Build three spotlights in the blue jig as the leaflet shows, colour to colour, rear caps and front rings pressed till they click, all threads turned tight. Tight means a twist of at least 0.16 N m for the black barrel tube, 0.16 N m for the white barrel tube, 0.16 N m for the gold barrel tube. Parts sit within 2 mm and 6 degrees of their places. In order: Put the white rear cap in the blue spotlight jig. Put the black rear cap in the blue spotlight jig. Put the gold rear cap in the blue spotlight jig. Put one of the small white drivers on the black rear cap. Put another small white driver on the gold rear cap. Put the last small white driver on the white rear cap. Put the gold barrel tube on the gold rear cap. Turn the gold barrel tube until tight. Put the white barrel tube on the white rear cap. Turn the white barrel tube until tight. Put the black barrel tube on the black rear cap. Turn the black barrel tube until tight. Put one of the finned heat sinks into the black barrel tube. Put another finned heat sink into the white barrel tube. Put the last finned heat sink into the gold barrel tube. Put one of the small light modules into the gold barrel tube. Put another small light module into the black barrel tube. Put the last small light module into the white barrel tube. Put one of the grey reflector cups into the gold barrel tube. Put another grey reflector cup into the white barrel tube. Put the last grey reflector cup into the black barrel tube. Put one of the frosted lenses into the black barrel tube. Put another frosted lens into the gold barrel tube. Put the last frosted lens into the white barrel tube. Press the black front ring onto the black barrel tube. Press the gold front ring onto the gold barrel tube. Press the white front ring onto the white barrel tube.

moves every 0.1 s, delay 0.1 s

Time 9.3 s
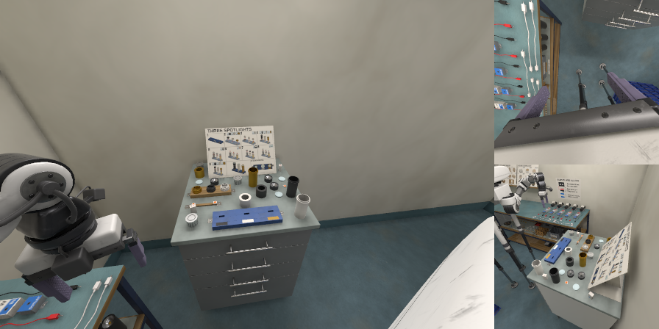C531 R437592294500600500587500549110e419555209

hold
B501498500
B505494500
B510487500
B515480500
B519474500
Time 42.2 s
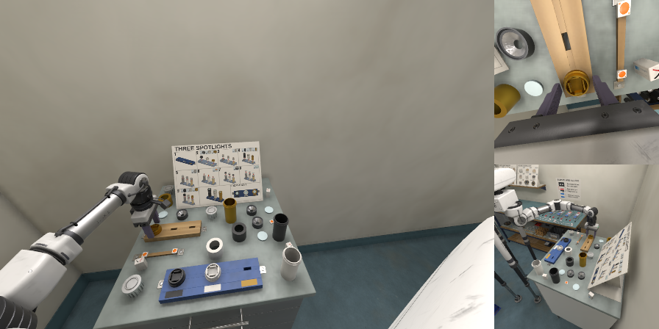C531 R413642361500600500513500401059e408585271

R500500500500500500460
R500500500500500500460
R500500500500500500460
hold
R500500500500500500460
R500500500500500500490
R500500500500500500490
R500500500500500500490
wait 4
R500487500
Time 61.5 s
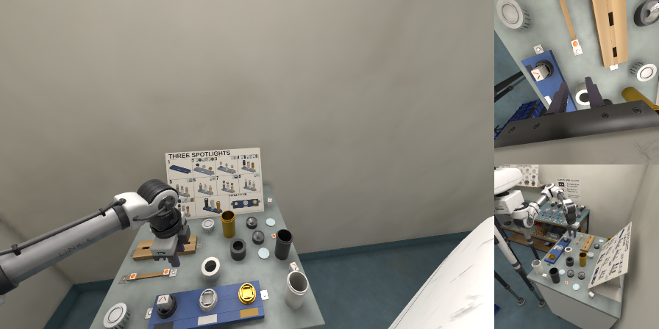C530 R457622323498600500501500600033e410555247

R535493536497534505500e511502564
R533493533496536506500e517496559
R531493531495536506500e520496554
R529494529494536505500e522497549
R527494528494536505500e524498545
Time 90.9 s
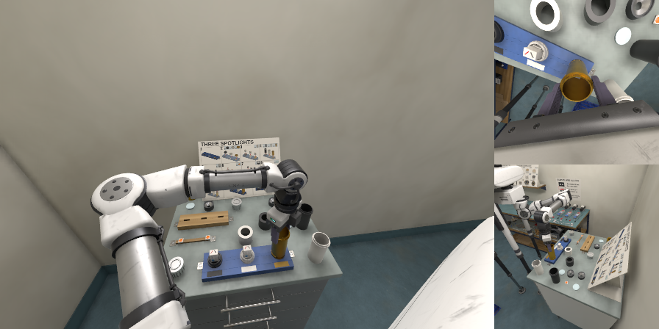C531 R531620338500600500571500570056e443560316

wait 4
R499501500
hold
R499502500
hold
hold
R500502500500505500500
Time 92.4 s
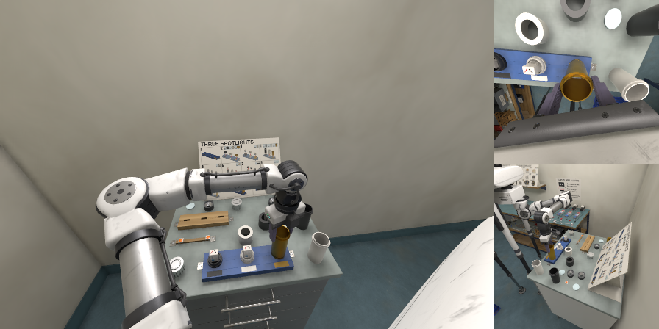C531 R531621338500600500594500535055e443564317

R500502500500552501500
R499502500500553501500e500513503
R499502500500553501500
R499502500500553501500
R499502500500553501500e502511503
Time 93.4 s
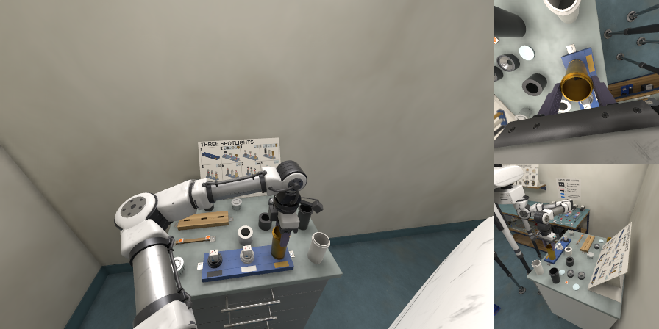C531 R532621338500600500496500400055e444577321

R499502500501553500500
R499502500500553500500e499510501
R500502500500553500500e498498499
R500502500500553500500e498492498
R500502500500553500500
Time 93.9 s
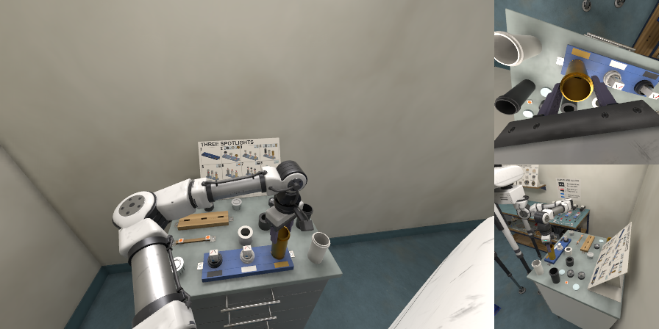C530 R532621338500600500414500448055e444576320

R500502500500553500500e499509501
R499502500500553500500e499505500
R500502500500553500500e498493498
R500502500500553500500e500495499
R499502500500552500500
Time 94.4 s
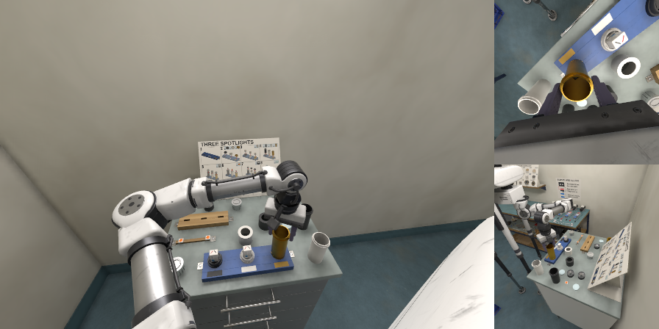C530 R531621338500600500415500552055e444575320

R499502500500552500500e502511502
R500502500500549500500
R500502500500531500500
hold
hold
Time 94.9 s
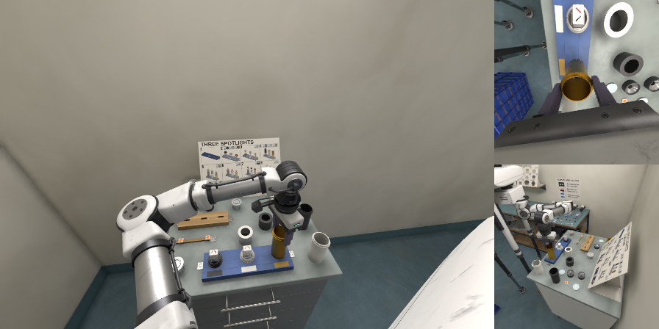C531 R532621338501600500465500593055e444579321

hold
R500500500
hold
hold
hold
R500500500500500500512
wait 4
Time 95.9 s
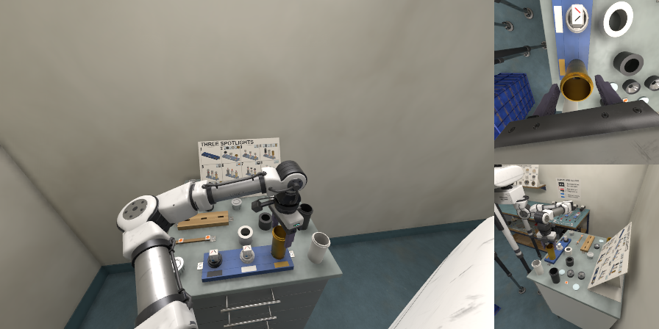C531 R532621338500600500465500594067e444580321

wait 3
R500501500500478500500
R499502500500455500500e499491498
R499502500500446500500
R500501500500445500500e500488498
R500500500500445500500
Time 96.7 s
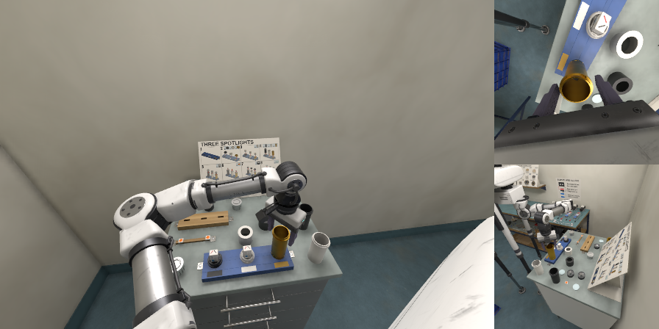C531 R531622338500600500416500554067e444576320

R500499500500445500500e498487497
R500500500500445500500
R501500500500445500500e499486497
R501500500500445499500
R500500500500446500500e499485496
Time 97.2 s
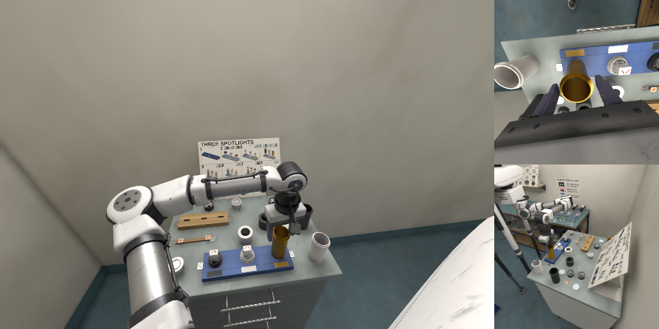C531 R531621338500600500411500454067e443569319

R499500500500446500500
R500499500500445500500e499483495
R500500500500445500500
R500500500500445500500e501483495
R501500500500445499500
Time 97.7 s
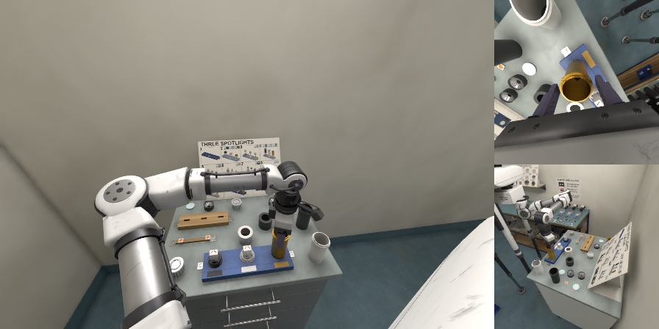C531 R531621338500600500494500400067e444560316

R500500500500446500500
R500500500500446500500e501498500
R500499501500445500500
R500500500500445499500e500500500
R500500500500445500500e499501500
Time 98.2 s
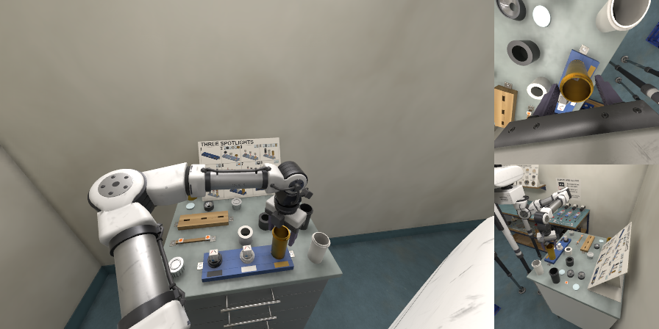C531 R531621338500600500583500444067e444557315

R500500500500445500500e500500500
R500500500500446500500e501504502
R500500500500446499500
R500500500500445499500e501500500
R500500500500445500500e499501500
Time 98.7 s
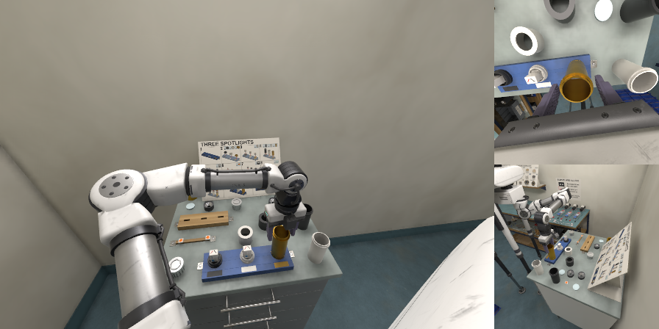C531 R531622338500600500595500533067e444557315

R501500500500445500500
R500500500500445500500
R500500500500449500500
R500500500500469500500e502488496
R500500500500489499500
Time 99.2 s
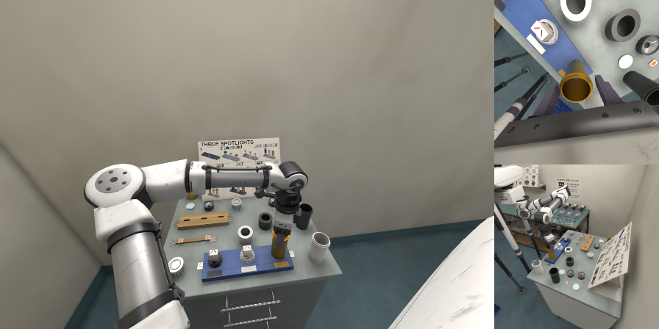C531 R531621338499600500516500599067e445552314

hold
hold
R500500500500501500460
R500500500500500500460
R500500500500500500460
hold
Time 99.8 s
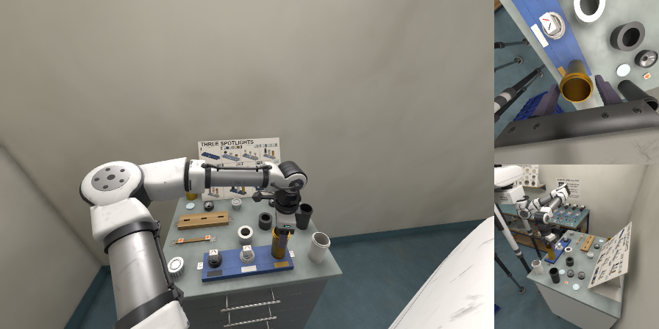C531 R531621338500600500512500599067e445552314

hold
R500500500500500500460
R500500500500500500490
R500500500500500500490
R500500500500500500490
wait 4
R500500500500523500500
R500500500500546501500e498515506
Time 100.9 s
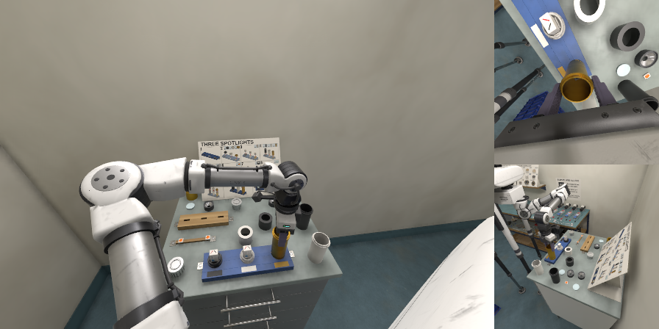C531 R531621338500600500516500599056e445552314

R500500500500554501500
R500500500500554500500e498517505
R500500500500554500500
R500500500500554500500e500516505
R500500500500555501500
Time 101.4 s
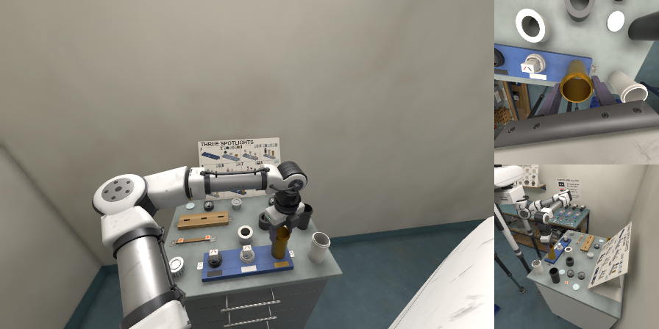C531 R531621338500600500592500538056e443561316

R500500500500555501500e499514504
R499500500500554501500
R499500500500554501500
R499501500500554501500e501511503
R499501500500554501500
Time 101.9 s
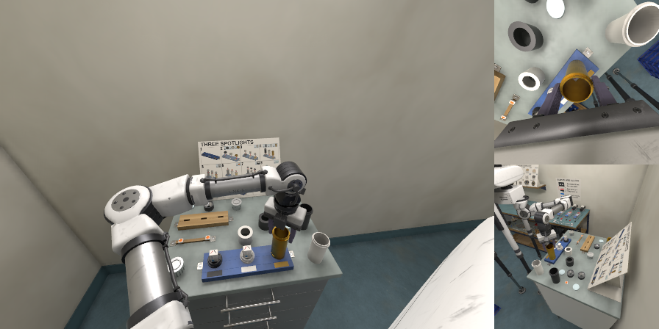C531 R531621338501600500580499440056e443570319

R499501500500555501500
R499501500500555501500e502511503
R499501500501554501500
R500501500501554500500e502509502
R500501500500555500500e499495499
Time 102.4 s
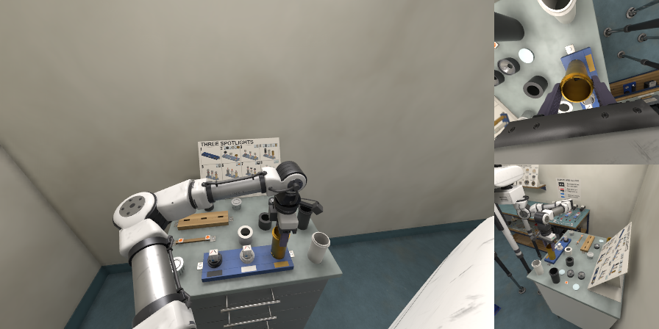C531 R531621338500600500491500400056e444577320

R499501500500555500500e498493498
R499501500501554500500e498501499
R499501500500554500500
R500501500500555500500e500500500
R500501500500555500500e498492498
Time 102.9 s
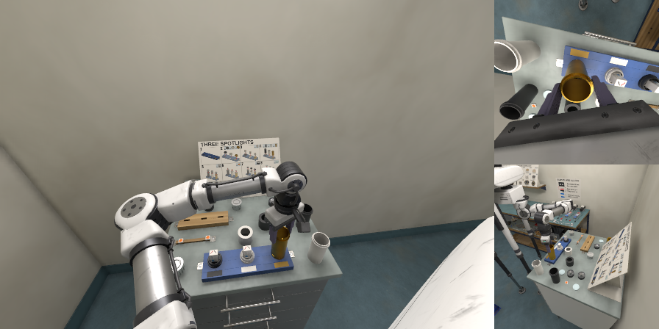C531 R531621338500600500406500467056e444577320

R500501500500554500500e498498499
R500501500500554500500
R500501500500555500500e500500500
R500501500500555500500e498493498
R500501500500554500500e498499499
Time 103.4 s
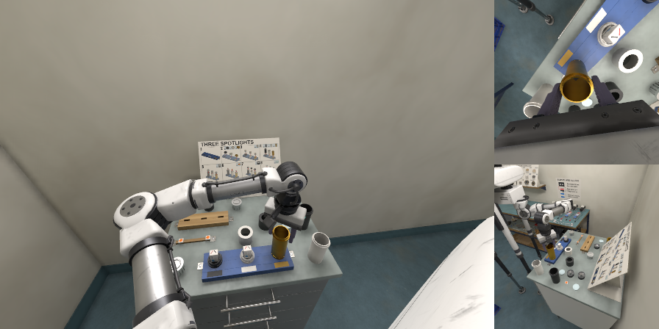C531 R531622338500600500417500555056e444577320

R500501500500551500500
R500501500500532500500
R500501500500511500500
hold
hold
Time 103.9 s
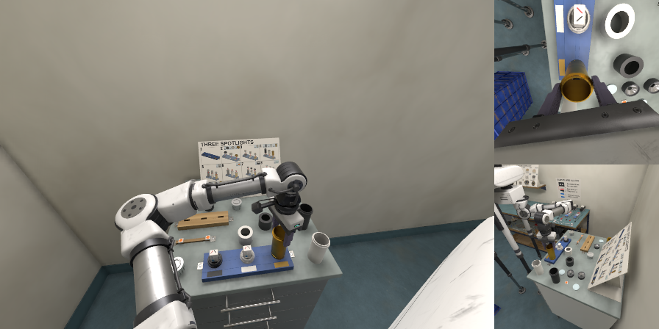C531 R531622338500600500462500593056e444578321

R500501500500500500511
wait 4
R500500500
hold
hold
hold
R500500500500477500500e500493499
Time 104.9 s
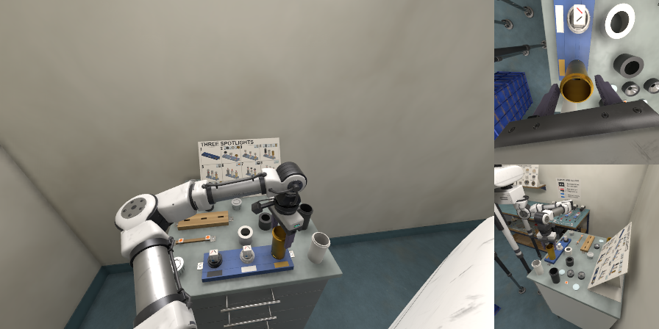C531 R531622338500600500462500592067e444578321

R500500500500454500500e500487498
R500500500500446500500
R500500500500446499500e499489497
R500500500500446499500
R500499500500445500500e500485497
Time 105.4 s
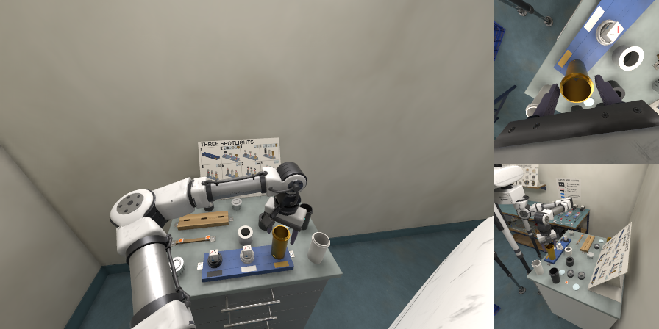C531 R531622338500600500409500542067e443573320

R500500500500445500500
R500500500500446500500e500484496
R500500500500446500500
R500499501500445500500e500484496
R500500500500445500500
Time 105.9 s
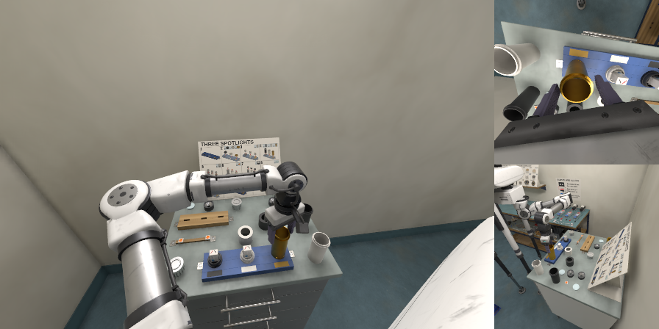C531 R531622338500600500417500444067e443565318

R500500500500446499500e502483495
R500500500500446499500
R500500500500446500500
R500500500500446500500e501498500
R500499500500445500500
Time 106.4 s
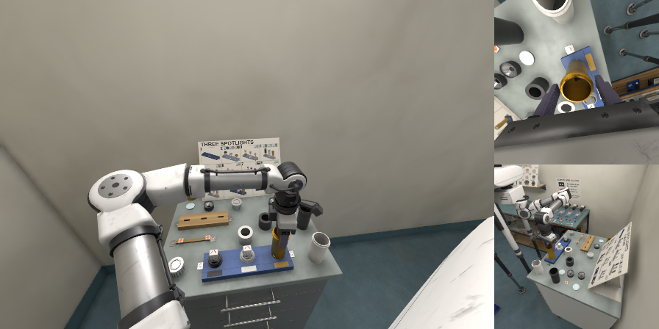C531 R531622338500600500516500401067e444557316

R500500500500445500500e499501500
R500500500500446500500e500503501
R501500500500446499500
R500500500500445499500e500501500
R500500500500445500500
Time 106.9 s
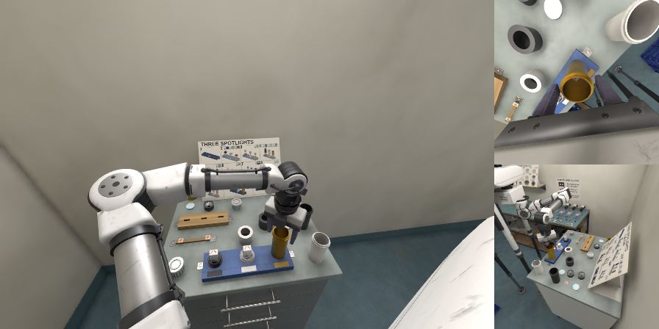C531 R531622338500600500589500454067e444557315

R500500500500446500500e502497500
R500500500500446500500e499503501
R500500500500446499500
R500500500500446499500e501500500
R500500500500445500500e500502501
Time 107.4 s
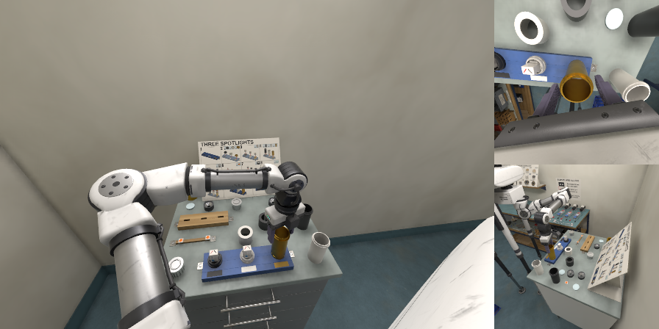C531 R531622338500600500585500552067e444557315

R500500500500445500500
R500500500500449500500
R500500500500469499500
R500500500500489500500
hold
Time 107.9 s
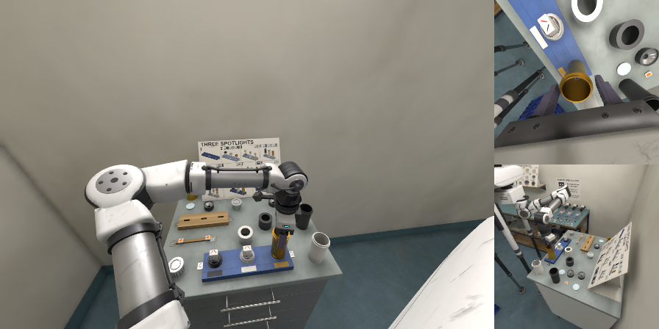C531 R531622338500600500513500599067e444554315

hold
R500500500500501499460
R500500500500500499460
R500500500500500500460
hold
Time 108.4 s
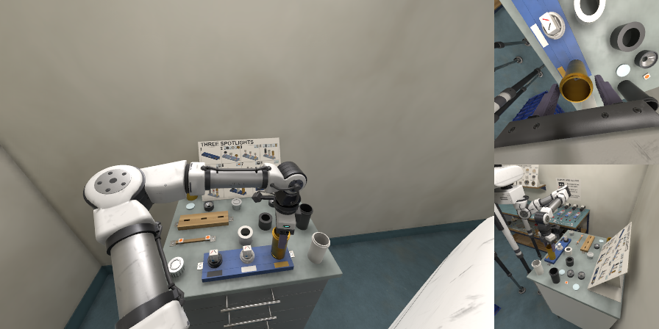C531 R531622338500600500511500599067e444554314

R500500500500500500460
R500500500500500500490
R500500500500500500490
R500500500500500500490
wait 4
R500500500500523500500e500505502
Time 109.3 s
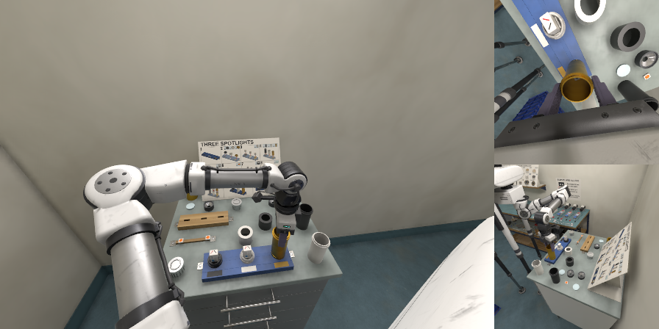C531 R531622338500600500512500599056e444554315

R500500500500546500500
R500500500500554500500
R500500500500554500500e500516505
R500500500500555501500
R500500500500555501500
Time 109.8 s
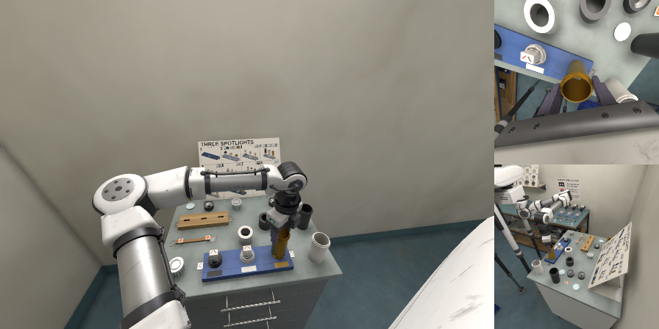C531 R531622338500600500582500557056e443561316

R500501500500554500500e500515504
R500501500500554500500
R500501500500555501500e499512503
R499501500500555501500
R499501500500555501500
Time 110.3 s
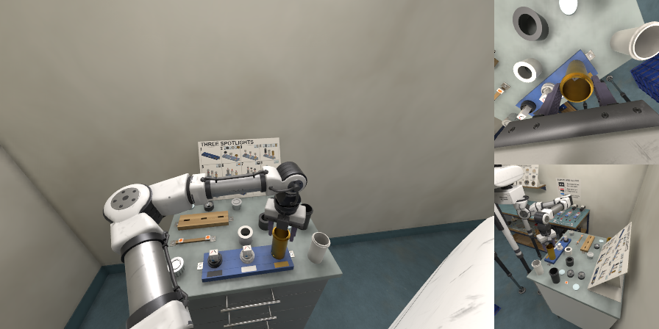C531 R532622338501600500591500458056e443569319

R499501500500555501500e501512503
R499501500500554501500
R500501500500554501500e502510503
R499501500500555501500
R499501500501555500500e500497499
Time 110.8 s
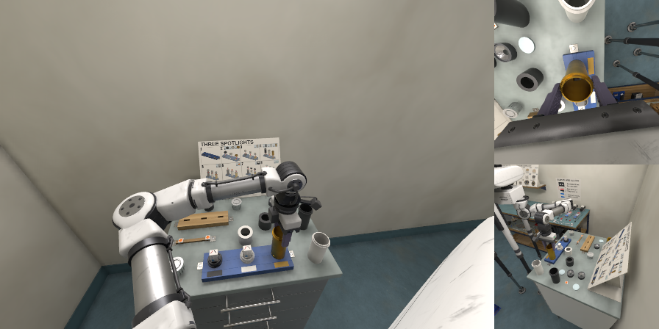C531 R531621338500600500511500401056e444576320

R500501500501554500500e499490498
R500501500501554500500
R499501500500555500500e500508501
R499501500500555500500e500502500
R500501500501555500500e498493498
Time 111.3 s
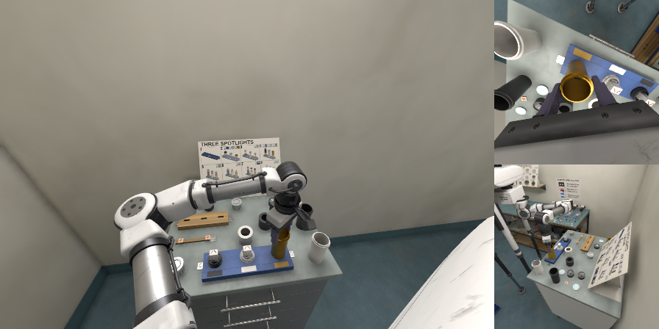C531 R531622338500600500414500449056e444577320

R500501500500555500500e499495499
R500501500500555500500
R500501500500554500500e500507501
R500501500500554500500e498493498
R500501500500555500500e498493498
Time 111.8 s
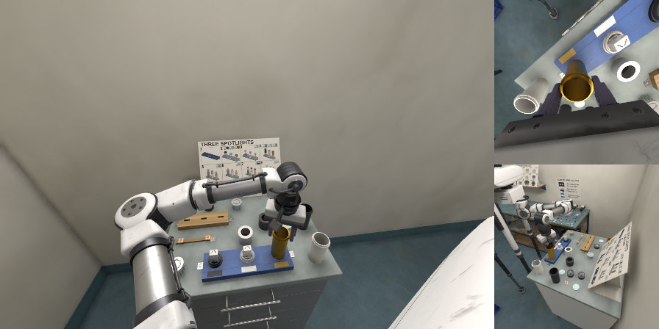C531 R531622338500600500407500538056e444577321

R500501500500555500500
R500501500499551500500e501510502
R500501500499532500500
R500501500500511500500
hold
